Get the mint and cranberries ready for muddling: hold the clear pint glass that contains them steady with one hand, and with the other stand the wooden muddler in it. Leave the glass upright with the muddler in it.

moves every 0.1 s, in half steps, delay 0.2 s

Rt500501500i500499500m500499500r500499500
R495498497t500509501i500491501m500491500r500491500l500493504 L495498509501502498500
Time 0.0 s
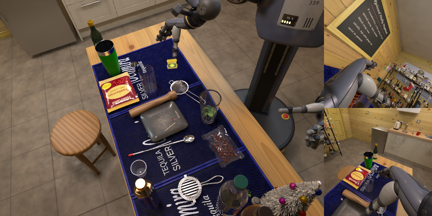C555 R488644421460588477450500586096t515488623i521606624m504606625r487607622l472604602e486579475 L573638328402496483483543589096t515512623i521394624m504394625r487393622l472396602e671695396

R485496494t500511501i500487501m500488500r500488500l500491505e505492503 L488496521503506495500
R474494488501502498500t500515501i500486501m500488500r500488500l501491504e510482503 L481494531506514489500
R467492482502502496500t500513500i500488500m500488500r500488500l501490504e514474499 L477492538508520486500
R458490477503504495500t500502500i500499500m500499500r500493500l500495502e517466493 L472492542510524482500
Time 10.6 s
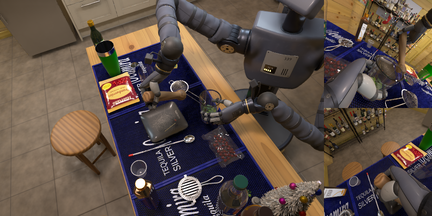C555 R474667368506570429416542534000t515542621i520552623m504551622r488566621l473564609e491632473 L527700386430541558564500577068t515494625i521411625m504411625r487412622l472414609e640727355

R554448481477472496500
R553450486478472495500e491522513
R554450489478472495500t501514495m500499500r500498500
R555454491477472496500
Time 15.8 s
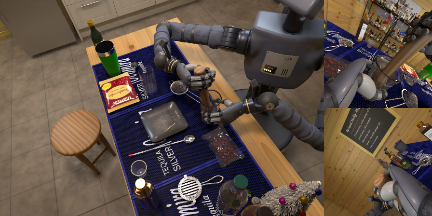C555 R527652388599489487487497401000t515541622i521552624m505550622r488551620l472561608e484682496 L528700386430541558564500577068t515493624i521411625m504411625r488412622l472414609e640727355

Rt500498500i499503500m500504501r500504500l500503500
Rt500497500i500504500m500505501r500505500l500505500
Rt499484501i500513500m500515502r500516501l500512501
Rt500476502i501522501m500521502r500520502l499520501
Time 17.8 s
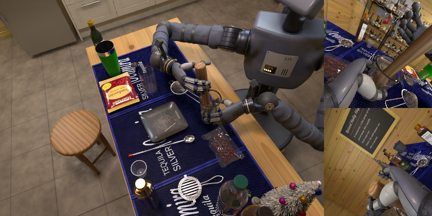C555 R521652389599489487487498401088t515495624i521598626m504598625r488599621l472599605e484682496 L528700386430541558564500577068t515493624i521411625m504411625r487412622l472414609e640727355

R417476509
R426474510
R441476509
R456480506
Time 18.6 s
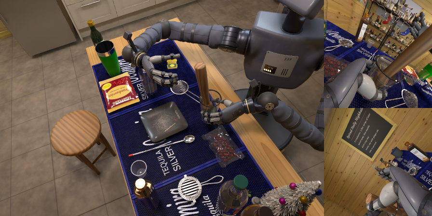C555 R495643393599489487487498401088t515495624i521598626m504598625r488599621l472599605e482677492 L528700386430541558564500577068t515493624i521411625m504411625r487412622l472414609e640727355

hold
L501500498t500484499i500509500m500504500r500502500
L502500496t500499500i500500501m500501500r500500501
Lt500501500i500498500m500498500r500498500l500498500
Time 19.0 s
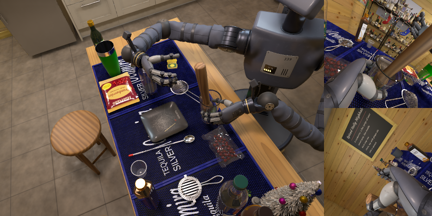C555 R495643393599489487487497401088t515495624i521598626m504598625r488599621l472599605e482677492 L528700386430541558564500577068t515493624i521411625m504411625r487412622l472414609e640727355

L504500497t500502500i500497500m500497500r500497500l501499500
L504500497t500503500i500496500m500496500r500496499l500496500
L505500496t500508500i500493500m500493500r500492500l500490497
L512500491t500514499i500487499m500486500r500487500l499485494
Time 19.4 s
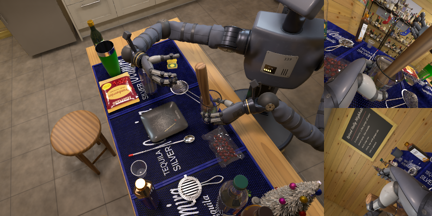C555 R495644393599489487487498401088t515495624i521598626m504598625r488599621l472599605e482677492 L528700385430541558564500577073t515497624i521408625m504409625r487410622l473412609e640727355

L525500484t500513499r501490500l500487494
L544496474m500492500r501493500e551492482
L561492463r500495500
L571486461r500496500
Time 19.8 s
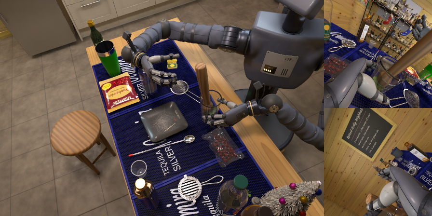C555 R494644393599489487487498401088t515495624i521598626m504598625r488599621l472599605e482677492 L532700383430541558564500577096t515511623i521395624m504395625r487398622l472397603e643728354

L575482468
L567478477
L557480488
L542482494
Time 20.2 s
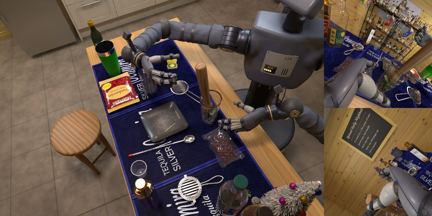C555 R495644393599489487487498401088t515495624i521598626m504598625r488599621l472599605e482677492 L547696375430541558564500577096t515512623i521396625m504394626r487393622l472397603e659725350

L531486497
L517492498
hold
hold
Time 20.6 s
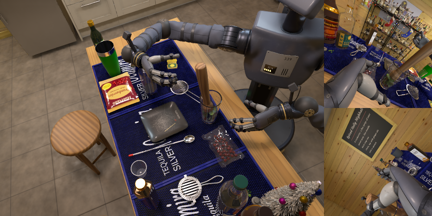C555 R495644393599489487487498401088t515495624i521598626m504598625r488599621l472599605e482677492 L556693373430541558564500577096t515512623i521396625m504394626r487393622l472397603e668722348

hold
hold
hold
hold
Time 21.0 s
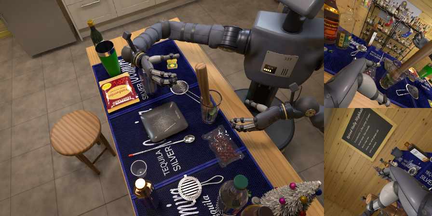C555 R495644393599489487487498401088t515495624i521598626m504598625r488599621l472599605e482677492 L556693373430541558564500577096t515512623i521396625m504394626r487393622l472397603e668722348

hold
hold
hold
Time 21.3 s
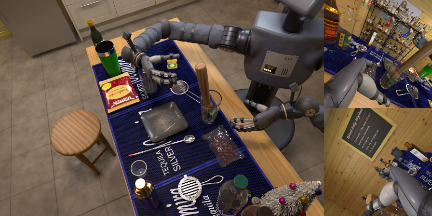C555 R495644393599489487487498401088t515495624i521598626m504598625r488599621l472599605e482677492 L556693373430541558564500577096t515512623i521396625m504394626r487393622l472397603e668722348

hold
hold
hold
hold
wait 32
done
